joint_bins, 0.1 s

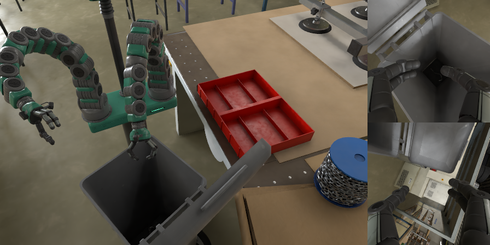R joints 28 -2 25 27 15 14 -92, 565 -376 410, 86 39 -33, 16 41 90, 80, tips 0 -49 146, 12 48 147, -12 48 147. L joints -34 5 1 29 -47 6 135, 617 -77 136, 61 -14 -78, -42 -89 -17, 41, tips 0 31 132, 12 -23 131, -12 -31 133. Camera 1377 -186 1144, -64 26 -72, 41 91 -3

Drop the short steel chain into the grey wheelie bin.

128 128 128 128 128 128 128 161 128 128 128 128 128 128 128 128 128 129 125 133 128 127 131 119 119 128 128 128 128 128 128 128 128 127
